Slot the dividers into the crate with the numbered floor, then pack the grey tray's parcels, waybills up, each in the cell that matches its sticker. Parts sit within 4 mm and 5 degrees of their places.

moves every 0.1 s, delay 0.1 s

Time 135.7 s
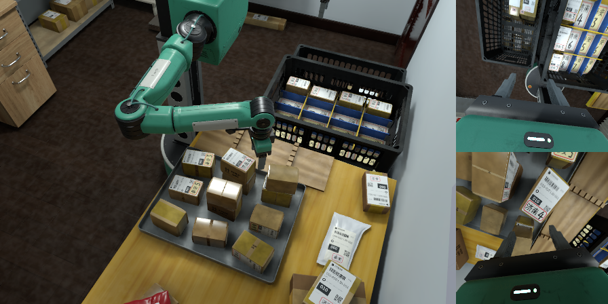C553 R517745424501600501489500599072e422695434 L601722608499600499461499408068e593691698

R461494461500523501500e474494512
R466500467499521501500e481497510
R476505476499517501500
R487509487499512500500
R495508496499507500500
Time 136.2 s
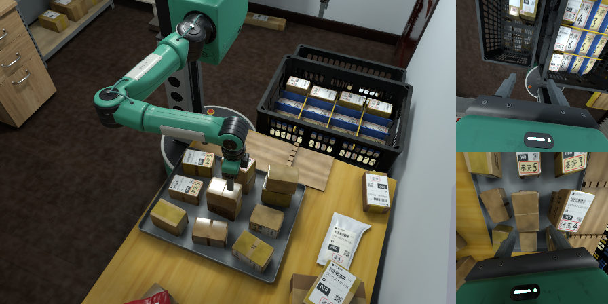C553 R500744407500600500526499597072e413693439 L601722608499600499461499408068e593691698

R498503500
hold
hold
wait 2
R500499502
R501499503
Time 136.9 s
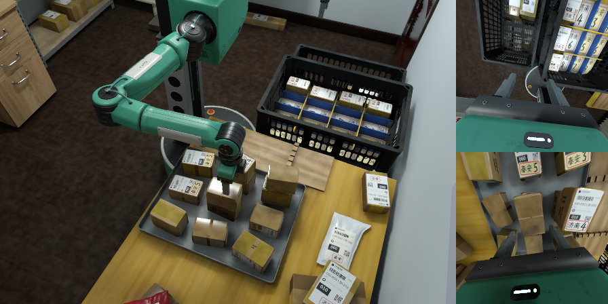C553 R499746405500600500532500595072e412692439 L601722608499600499461499408068e593691698

hold
hold
hold
R499506501500500500510
R499513501
R499519501501501500500
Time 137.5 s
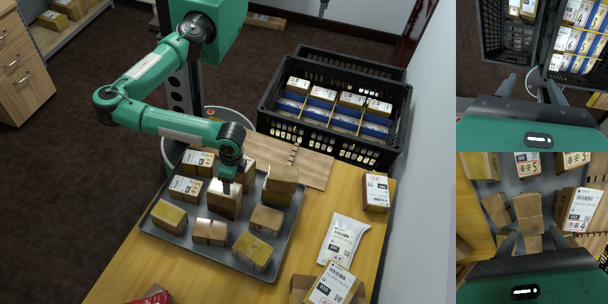C553 R499748406500600500532500595072e412692439 L601722608499600499461499408068e593691698

R499522501
R499522500
R499521501
R500517501
R499511501
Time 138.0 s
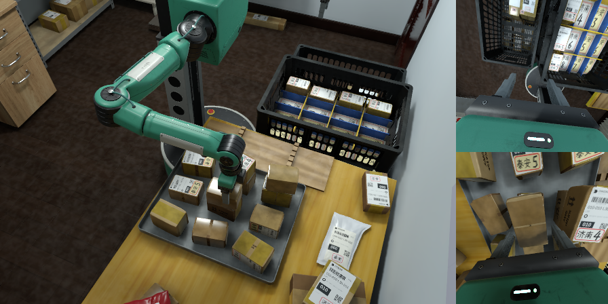C553 R499761406500600501532499595082e413692438 L601722608499600499461499408068e593691698

R499505501
R499501501
hold
hold
R500499501500500500496 L499500501500500500517
hold
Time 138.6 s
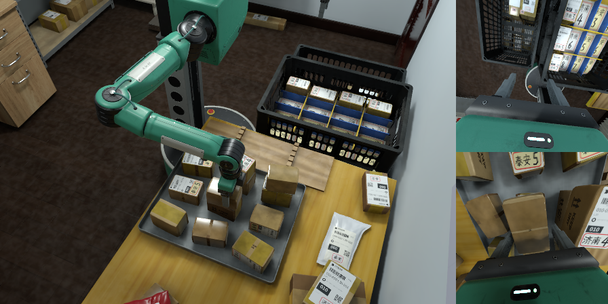C553 R499763406500600501533499595082e413692438 L601722608499600499461499408068e593691698

R499499501500500500496
R499498501
R500498501499500500496
hold
R499499501500500500496
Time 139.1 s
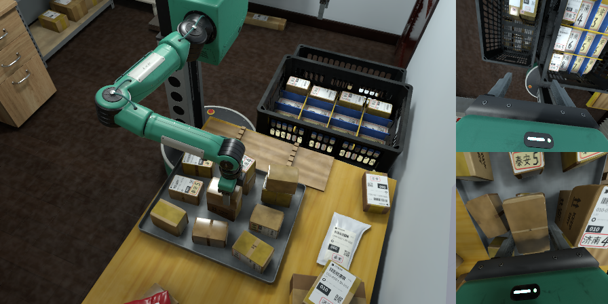C553 R499763406500600500533500595070e413692438 L601722608499600500461499408085e593691698

R499499501
R499499501500500499496
hold
R499499501500500500496
hold
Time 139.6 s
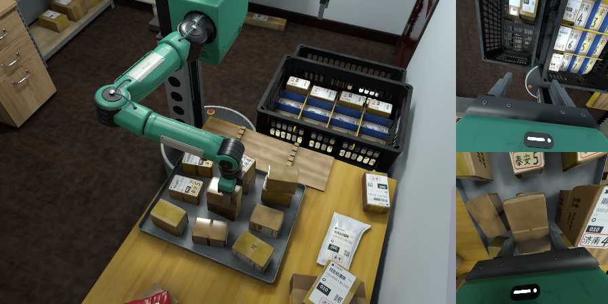C553 R499763406501600500532499595064e413692439 L601722608499600500461499408085e593691698

R500494501
R500486501
R500475501
R500464501501500500500
R503455506505500498500e501505499
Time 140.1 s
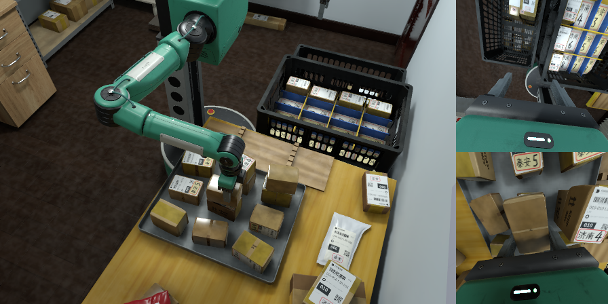C553 R499756406501600501532499595063e412692439 L601722608499600500461499408085e593691698

R508450514512501496500
R517456527515502495500 L498495498498500501500
R526470540513502495500 L496488492493500502500
R532482549510501496500 L491486480489500504500
R534489552508501497500 L484487464486500506500e509498486
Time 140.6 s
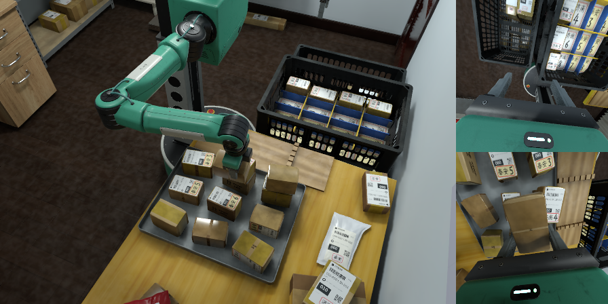C553 R507736416508598519534479592063e415694437 L600720606497600495461494408085e593691698

R534493552508501497500 L479491450486500506500e515496476
R534494551507501497500 L475495443487500506500
R534495551507501497500 L473498440487500505500
R533495552507500497500 L474499440487500505500
R534493553507500497500 L473499441487501505500
